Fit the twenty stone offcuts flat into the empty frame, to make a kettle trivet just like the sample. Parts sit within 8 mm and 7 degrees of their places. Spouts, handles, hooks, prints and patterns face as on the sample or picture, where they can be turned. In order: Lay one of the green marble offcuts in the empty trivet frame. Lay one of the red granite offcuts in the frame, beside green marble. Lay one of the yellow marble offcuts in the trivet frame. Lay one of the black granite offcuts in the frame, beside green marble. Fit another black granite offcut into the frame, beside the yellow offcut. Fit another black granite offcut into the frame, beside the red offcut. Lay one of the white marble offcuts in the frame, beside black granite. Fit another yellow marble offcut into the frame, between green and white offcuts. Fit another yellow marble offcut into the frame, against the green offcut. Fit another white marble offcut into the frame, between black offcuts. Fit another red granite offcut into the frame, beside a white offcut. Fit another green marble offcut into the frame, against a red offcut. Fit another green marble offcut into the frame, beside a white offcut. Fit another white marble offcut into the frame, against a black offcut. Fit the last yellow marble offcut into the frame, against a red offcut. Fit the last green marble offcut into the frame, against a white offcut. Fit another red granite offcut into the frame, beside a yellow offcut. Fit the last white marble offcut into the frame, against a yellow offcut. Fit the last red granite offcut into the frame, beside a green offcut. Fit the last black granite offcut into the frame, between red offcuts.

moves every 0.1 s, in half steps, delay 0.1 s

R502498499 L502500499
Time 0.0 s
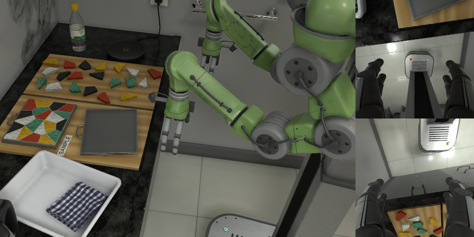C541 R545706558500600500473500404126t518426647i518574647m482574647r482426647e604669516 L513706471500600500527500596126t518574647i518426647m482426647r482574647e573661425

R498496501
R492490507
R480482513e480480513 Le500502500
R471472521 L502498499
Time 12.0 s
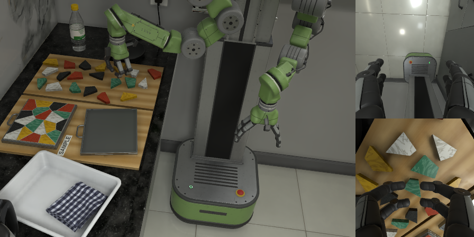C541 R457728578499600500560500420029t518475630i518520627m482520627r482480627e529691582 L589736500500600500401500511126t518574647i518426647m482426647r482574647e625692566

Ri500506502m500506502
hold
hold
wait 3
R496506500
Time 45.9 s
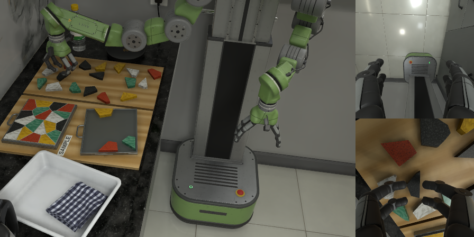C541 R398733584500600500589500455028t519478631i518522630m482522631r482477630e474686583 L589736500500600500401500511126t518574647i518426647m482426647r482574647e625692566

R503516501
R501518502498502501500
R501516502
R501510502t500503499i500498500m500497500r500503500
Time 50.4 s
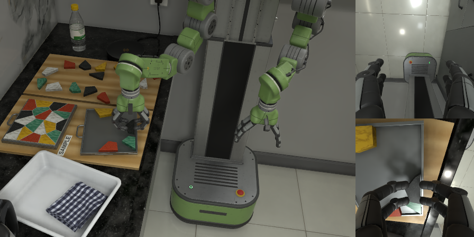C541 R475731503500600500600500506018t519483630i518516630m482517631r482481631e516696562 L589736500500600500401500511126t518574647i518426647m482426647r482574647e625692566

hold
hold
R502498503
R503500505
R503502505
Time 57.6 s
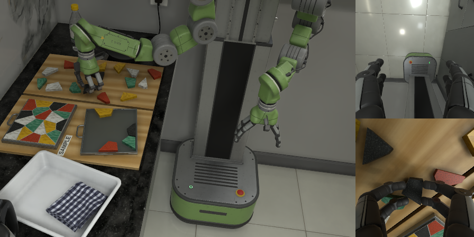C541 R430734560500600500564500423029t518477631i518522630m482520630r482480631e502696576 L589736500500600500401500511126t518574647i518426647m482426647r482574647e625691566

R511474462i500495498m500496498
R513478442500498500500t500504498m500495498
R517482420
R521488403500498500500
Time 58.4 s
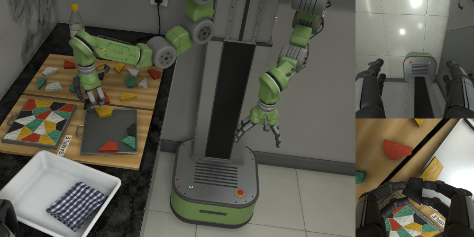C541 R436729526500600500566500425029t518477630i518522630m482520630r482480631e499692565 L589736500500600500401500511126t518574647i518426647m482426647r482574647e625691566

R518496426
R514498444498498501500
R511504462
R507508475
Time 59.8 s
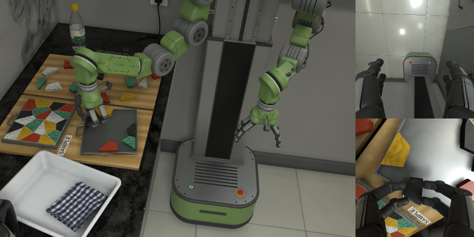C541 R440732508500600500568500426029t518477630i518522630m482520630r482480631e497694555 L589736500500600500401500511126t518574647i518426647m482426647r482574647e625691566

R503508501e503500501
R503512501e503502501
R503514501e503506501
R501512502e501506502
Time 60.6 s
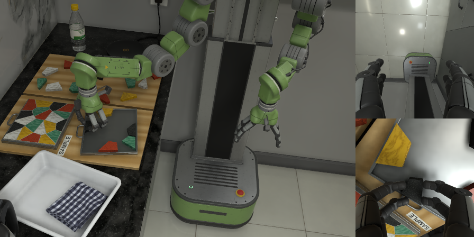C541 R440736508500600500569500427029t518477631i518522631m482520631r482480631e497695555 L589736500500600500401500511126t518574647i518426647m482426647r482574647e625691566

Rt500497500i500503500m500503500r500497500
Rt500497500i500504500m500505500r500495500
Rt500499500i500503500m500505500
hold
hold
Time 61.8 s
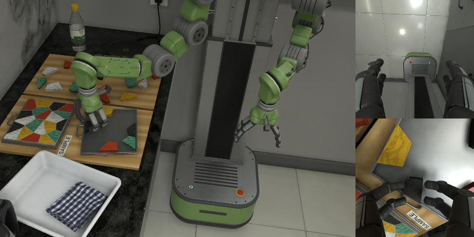C541 R440735508500600500569500428036t518474631i518526631m482526631r482475631e497694555 L589736500500600500401500511126t518574647i518426647m482426647r482574647e625691566

R498478542500522500500e507490521 Le499502498
R498482561500532500500
R497484584500542500500
R498486602500550500500
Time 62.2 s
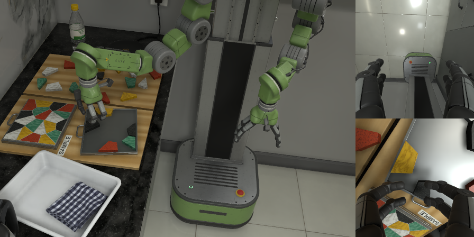C541 R439731516500600500557500418036t518474631i518526631m482526631r482474631e498693560 L589736500500600500401500511126t518574647i518426647m482426647r482574647e625691566

R496490615500558500500
R495496622502564499500
R493500623502564499500
R494500625502564499500
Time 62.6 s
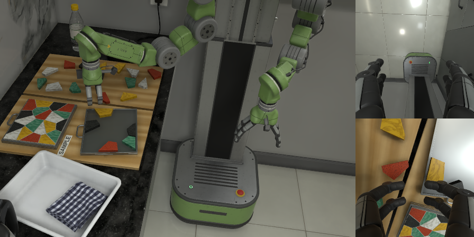C541 R438729543500600499512499401036t518474631i518526631m482526631r482474631e505695573 L589736500500600500401500511126t518574647i518426647m482426647r482574647e625692566

R494500625502564499500
R493498623502564499500
R494498611502558499500
R496500596502550499500
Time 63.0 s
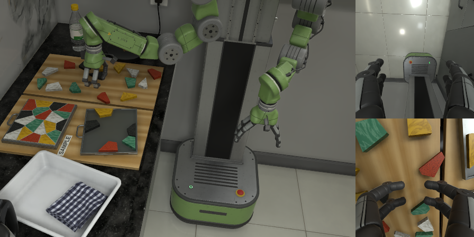C541 R436730566500600499471499404036t518474631i518526631m482526631r482474631e507695579 L589736500500600500401500511126t518574647i518426647m482426647r482574647e625692566

R497506577502538499500
R498512558501530502500
R499512539501520502500
R501510522502512499500
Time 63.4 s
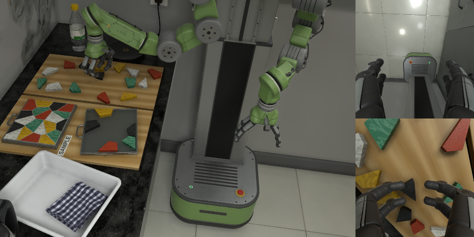C541 R435731583500600499443499418036t518474631i518526631m482526631r482474631e507696583 L589736500500600500401500511126t518574647i518426647m482426647r482574647e625692566

R501506511
R502504503
R501500502501500502500
hold
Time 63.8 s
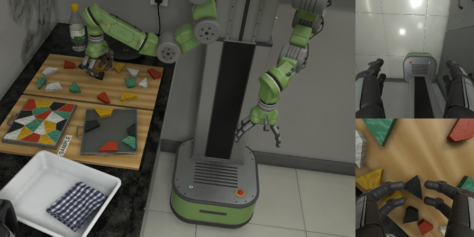C541 R435733586501600500439500421036t518474631i518526631m482526631r482474631e507698584 L589736500500600500401500511126t518574647i518426647m482426647r482574647e625692566

hold
hold
R502504499
R503512498
R503518501
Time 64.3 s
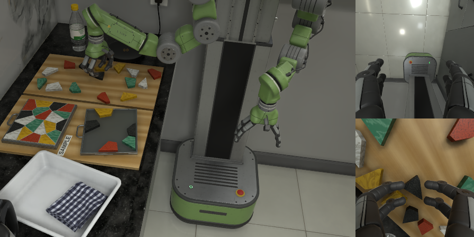C541 R435733586500600500439500421036t518474631i518526631m482526631r482474631e507698583 L589736500500600500401500511126t518574647i518426647m482426647r482574647e625692566

R503518501e504508500
R503514501e505502502
R503510501t500503500i500497500m500497500r500503500e503502501
R503506501t500505500i500495500m500495500r500506500e501502502
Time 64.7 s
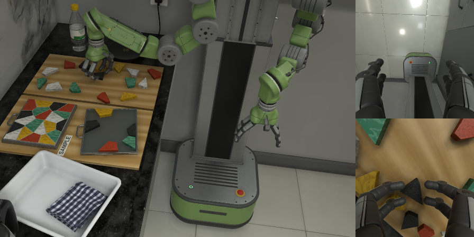C541 R435737586500600500439500421036t518474631i518526631m482526631r482474631e508700583 L589736500500600500401500511126t518574647i518426647m482426647r482574647e625691566

Ri500495500e501500502
Rt500503500i500495500m500495500r500506500
Rt500502500i500495500m500495500r500506499
Rt500502500i500495500m500495500r500506499
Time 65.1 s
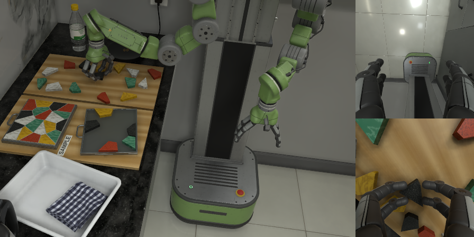C541 R435738586500600500439500421026t518479631i518521631m482521631r482479631e508700583 L589736500500600500401500511126t518574647i518426647m482426647r482574647e625691566

Rt500503500i500495500m500501500r500500499
Rt500499499i500499499m500499499r500502499
Rt500501499i500496498m500495498r500505498
Rt500501498i500495497r500506497
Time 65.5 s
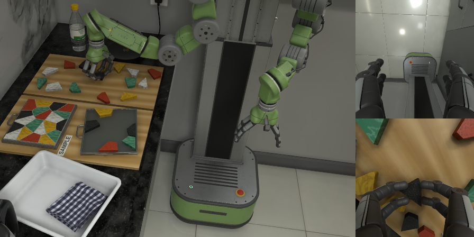C541 R435738586500600500439500421022t518480631i518518631m482519631r482481631e508700583 L589736500500600500401500511126t518574647i518426647m482426647r482574647e625691566

Rt500501499i500496498r500505498
R501494502
R503488501
R503482501
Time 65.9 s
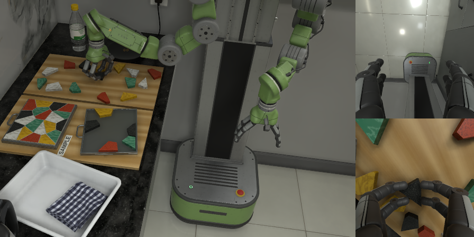C541 R435738586500600500439500421022t518480630i518518631m482519631r482481631e508700583 L589736500500600500401500511126t518574647i518426647m482426647r482574647e625691566

R502478499r500506497
R501472490500496500500m500496498
R504472479500490500500
R505474460500482500500t500502499
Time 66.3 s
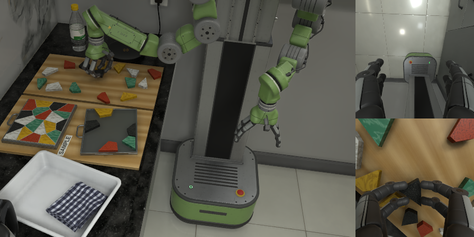C541 R435733585500600500440500420022t518479630i518518631m482519631r482481631e508697583 L589736500500600500401500511126t518574647i518426647m482426647r482574647e625691566

R505476440500472500500
R508482415500462500500
R508488399498456501500i500496498m500495497
R510496387497450499500r500507497
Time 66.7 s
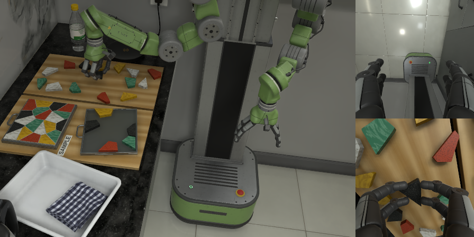C541 R436729572500600501457500410022t518480630i518518631m482519631r482481631e508694580 L589736500500600500401500511126t518574647i518426647m482426647r482574647e625691566

R510496380500446500500i500495498m500494497
R509498378500446500500
R508498376498446501500
R510498375497444499500
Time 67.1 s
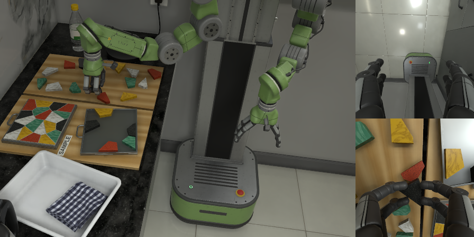C541 R438728547500600501494501400022t518480630i518518631m482519630r482481631e505692573 L589736500500600500401500511126t518574647i518426647m482426647r482574647e625691566

R511496377497444499500
R511496377498446501500
R510496380497446502500
R509496389496450500500
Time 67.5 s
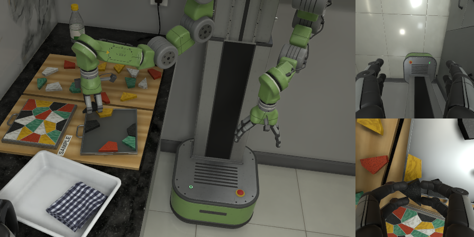C541 R440728520500600501535501406022t518480630i518518631m482519630r482481631e499690561 L589736500500600500401500511126t518574647i518426647m482426647r482574647e625691566

R507496402497456499500
R506496421498464501500
R505498440497472502500
R504504461497482502500
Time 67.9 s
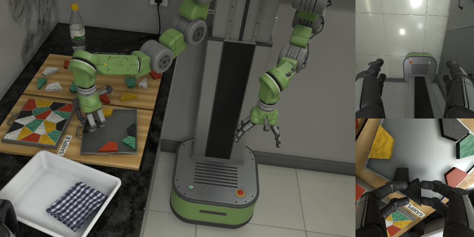C541 R441728496500600501566500425022t518480630i518518631m482519630r482481631e494686547 L589736500500600500401500511126t518574647i518426647m482426647r482574647e625691566

R502508476498490501500
R502510487498494501500
R502508495498496501500
R503506501
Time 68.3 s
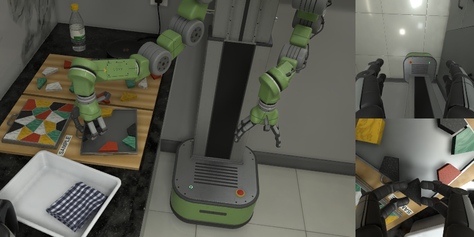C541 R442730491500600500571500430022t518480630i518518631m482519630r482481631e494686545 L589736500500600500401500511126t518574647i518426647m482426647r482574647e625691566

Re505458504
Re503456505
hold
R501498502
Re502456503
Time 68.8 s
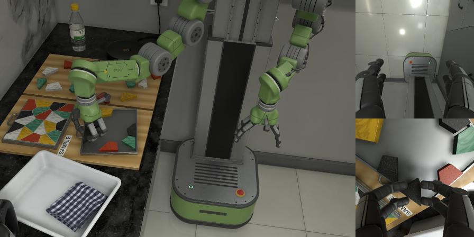C541 R442732491500600500572500430022t518480630i518518631m482519630r482481631e494687545 L589736500500600500401500511126t518574647i518426647m482426647r482574647e625691566

Re502456503
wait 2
R500500500500496500500
R498502501500494500500
R500506500500496500500
R501510502500498500500
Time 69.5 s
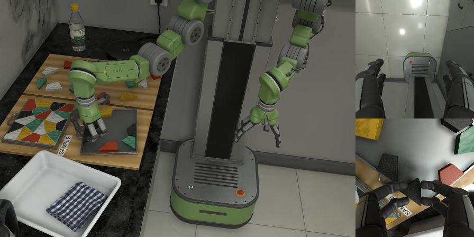C541 R441732491500600500574500432022t518480630i518518631m482519630r482481631e493687545 L589736500500600500401500511126t518574647i518426647m482426647r482574647e625691566

R501512502
R501512502
R500510500
R498508501t500502500i500497499m500496498r500506497
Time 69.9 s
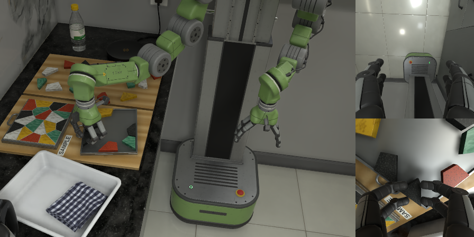C541 R441735491500600500574500433022t518480630i518518631m482519630r482481631e493688545 L589736500500600500401500511126t518574647i518426647m482426647r482574647e625691566

Rt500501500i500499500m500499499r500502499
R504500503t500499500i500501500m500501500r500499500
Rt500498500r500498500
Rt500497500i500502500m500502500r500497500
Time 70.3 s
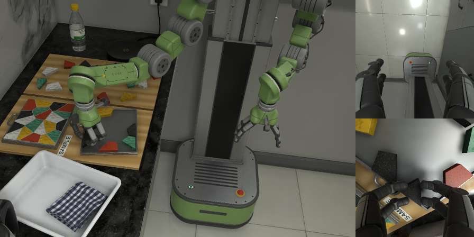C541 R440736491500600500574500433022t518480630i518518631m482519630r482481631e493688545 L589736500500600500401500511126t518574647i518426647m482426647r482574647e625691566

R501498502t500499500i500504500m500503500
hold
hold
hold
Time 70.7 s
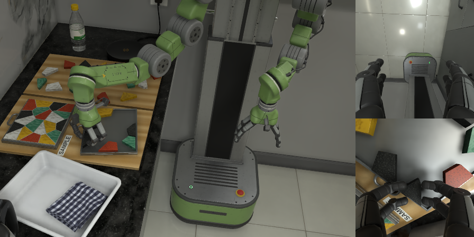C541 R440737491500600500574500433028t518478630i518522631m482522630r482478631e493688545 L589736500500600500401500511126t518574647i518426647m482426647r482574647e625691566

hold
R503492501
R502486503
R497480511
R490478519500504500500t500498500i500502500m500502500r500498499
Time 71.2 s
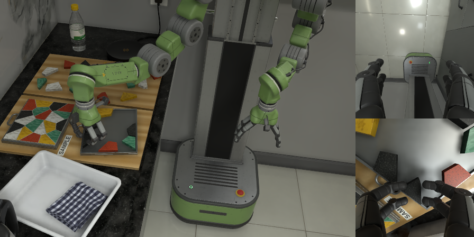C541 R440734491500600500574500433028t518478630i518522631m482522630r482478631e493688545 L589736500500600500401500511126t518574647i518426647m482426647r482574647e625691566

R480480534500508500500t500492500i500508500m500508500r500493499
R471480551500510500500t500490502i500510500m500510501r500490500
R458482569500512500500t500492501m500508500r500492500
R449486581501516502500
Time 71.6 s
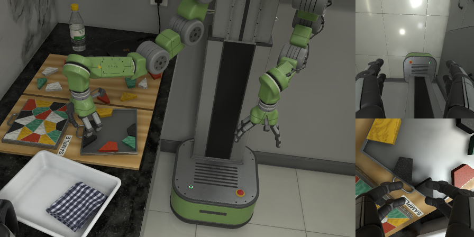C541 R435731499500600499570500428043t518470631i518529631m482529631r482471631e492687548 L589736500500600500401500511126t518574647i518426647m482426647r482574647e625691566

R443490591501518502500
R440496598502520499500t500500499
R437498600500520500500
R438498599500520500500
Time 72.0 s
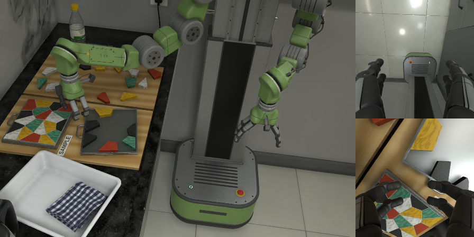C541 R422730519500600500559500419048t518468631i518532631m482532631r482468631e487687556 L589736500500600500401500511126t518574647i518426647m482426647r482574647e625691566

R438498599501520502500
R438498599501520502500
R438498599501520502500
R440496598500520500500
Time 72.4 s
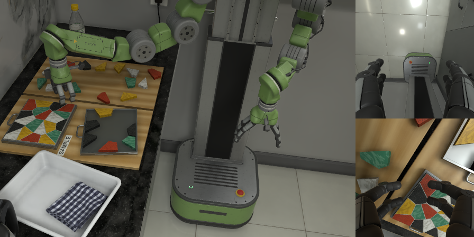C541 R408730540500600499546499411048t518468630i518532631m482532631r482468631e480685564 L589736500500600500401500511126t518574647i518426647m482426647r482574647e625691566

R447498589500518500500
R453498577501516502500
R463504560501512502500
R473508545501508502500
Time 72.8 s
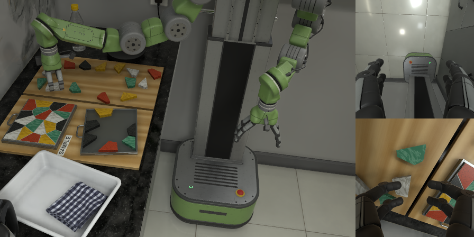C541 R396730558500600499535499406048t518468630i518532631m482532631r482468631e472682571 L589736500500600500401500511126t518574647i518426647m482426647r482574647e625691566

R485510531501506502500
R492508518501504502500
R498506508
hold
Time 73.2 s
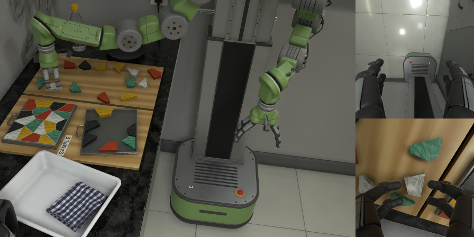C541 R393733564500600500531500405048t518468630i518532631m482532631r482468631e469681574 L589736500500600500401500511126t518574647i518426647m482426647r482574647e625691566

R501498502
hold
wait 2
R503506501
R503512501
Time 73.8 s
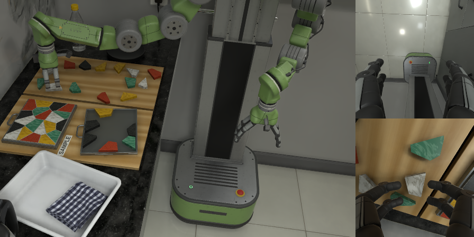C541 R393733564500600500531500405048t518468630i518532631m482532631r482468631e469681574 L589736500500600500401500511126t518574647i518426647m482426647r482574647e625691566

R503516501
R503518501
R503516501
R503512501t500502500i500497500m500497500r500503500
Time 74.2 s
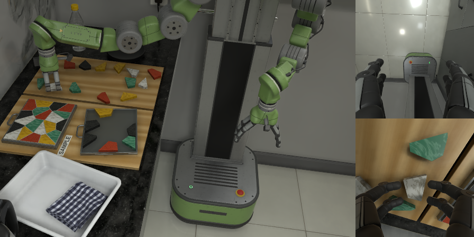C541 R393737564500600500531500405048t518468630i518532631m482532631r482468631e469683574 L589736500500600500401500511126t518574647i518426647m482426647r482574647e625691566

Rt500505500i500495500m500495500r500505500
hold
Rt500505500i500495500m500495500r500505500
Rt500505500i500495500m500495500r500505500
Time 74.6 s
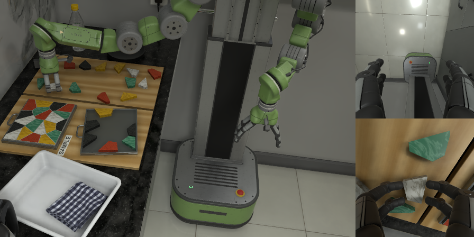C541 R393738564500600500531500405040t518472631i518528631m482528631r482472631e469683574 L589736500500600500401500511126t518574647i518426647m482426647r482574647e625691566

Rt500499500i500499500m500495500r500505500
Ri500500499m500495500r500505500
Rt500499499m500495500r500505500
Rm500495500r500505500
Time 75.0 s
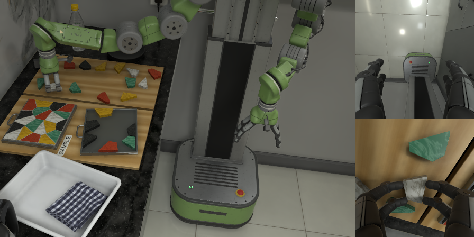C541 R393738564500600500531500405040t518471631i518528631m482522631r482478631e469683574 L589736500500600500401500511126t518574647i518426647m482426647r482574647e625691566

Rt500502500i500498500m500499500r500501500
Rt500504499i500495499m500495498r500505498
Rt500505499i500494498m500494497r500506497
hold
R501496502
R501490502
R501480502
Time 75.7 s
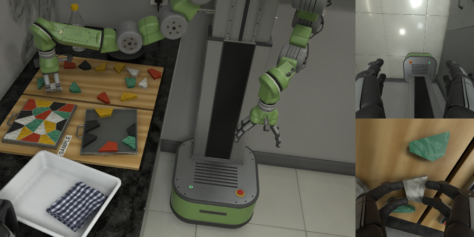C541 R393738564500600500531500405039t518472631i518527631m482522631r482478631e469683574 L589736500500600500401500511126t518574647i518426647m482426647r482574647e625691566

R504474500
R511472496500492500500
R521470488500482500500
R536470478500468500500
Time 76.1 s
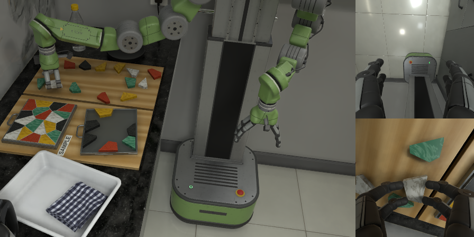C541 R394733563500600500535500406039t518472631i518527631m482522631r482478631e469682574 L589736500500600500401500511126t518574647i518426647m482426647r482574647e625691566

R550476467500454500500
R566484454500436500500
R581490443500422500500
R593494437501412497500
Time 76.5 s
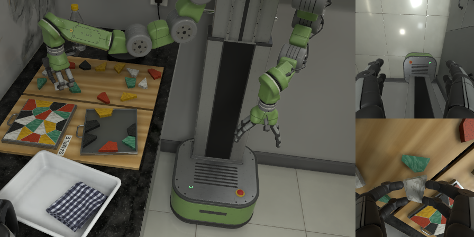C541 R408729553499600500574501433039t518472631i518527631m482522631r482478631e481685571 L589736500500600500401500511126t518574647i518426647m482426647r482574647e625691566

R597498432501406497500
R599498431499404498500
R601498430499402498500
R601500430502402499500
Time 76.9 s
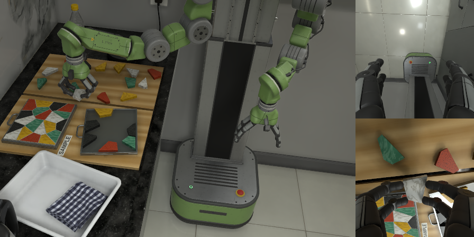C541 R429728538499600500600501497039t518472631i518527631m482522631r482478631e497687568 L589736500500600500401500511126t518574647i518426647m482426647r482574647e625691566

R601500430502402499500
R601500430499404498500
R597498432499406498500
R590498436501412497500e540484498 Le500502500
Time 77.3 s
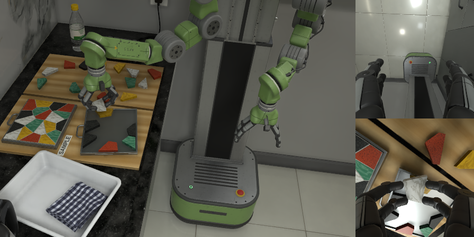C541 R447728524499600500583501556039t518472631i518527631m482522631r482478631e507686567 L589736500500600500401500511126t518574647i518426647m482426647r482574647e625691566

R581500443501422497500
R564500455499436498500
R550500467499452498500
R534504479499468498500
